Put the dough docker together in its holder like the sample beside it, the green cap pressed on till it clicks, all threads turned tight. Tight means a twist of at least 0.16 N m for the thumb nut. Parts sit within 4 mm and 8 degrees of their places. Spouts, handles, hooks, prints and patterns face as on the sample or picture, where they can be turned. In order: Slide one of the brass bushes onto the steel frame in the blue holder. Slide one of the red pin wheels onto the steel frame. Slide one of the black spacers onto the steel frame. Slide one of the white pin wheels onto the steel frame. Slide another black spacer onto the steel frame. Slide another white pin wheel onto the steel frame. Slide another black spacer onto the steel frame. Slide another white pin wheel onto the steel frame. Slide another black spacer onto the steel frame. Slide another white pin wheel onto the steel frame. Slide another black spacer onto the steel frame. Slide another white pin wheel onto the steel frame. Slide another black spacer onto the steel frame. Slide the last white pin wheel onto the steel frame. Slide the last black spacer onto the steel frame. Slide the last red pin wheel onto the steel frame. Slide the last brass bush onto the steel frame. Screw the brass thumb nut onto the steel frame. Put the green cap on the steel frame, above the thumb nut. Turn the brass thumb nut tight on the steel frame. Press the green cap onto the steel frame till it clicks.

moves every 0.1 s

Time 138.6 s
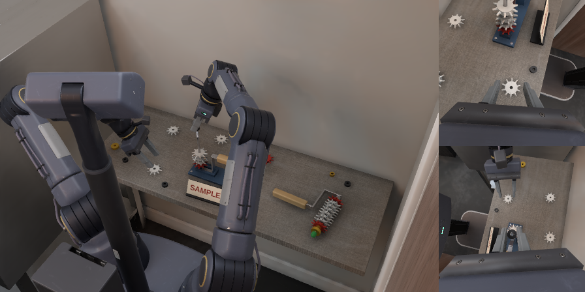C544 R475748531458590505518502598020e516680452 L437786533549587488476500403050e366689493

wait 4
R501499498 L501499498
R502499498
hold
L501499499
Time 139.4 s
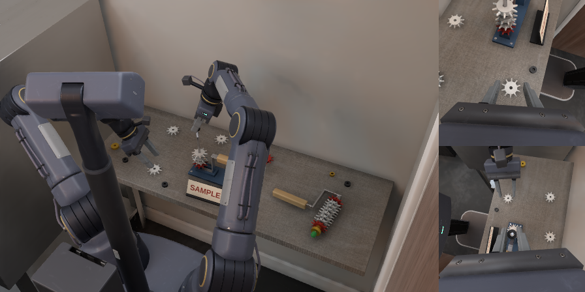C544 R475748531458590505518502598020e517680452 L438786533549586488476500403050e366689493

hold
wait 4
R500500498 L501503499500499500500
R500502498 L501508499
R500505499 L500513498
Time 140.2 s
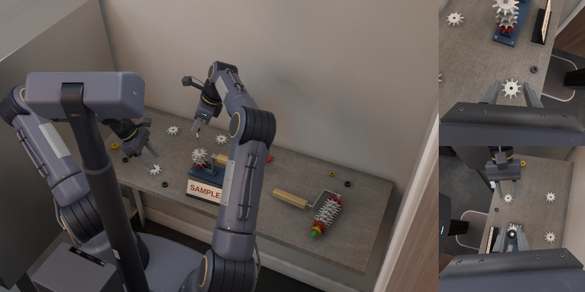C544 R475748531458590505518502598020e517680452 L438788533549586488477500403050e366690494

R500509499 L500516498
R500513499 L501517499
R499516499e504508506 L501515499e497512507
R499523499 L501510499
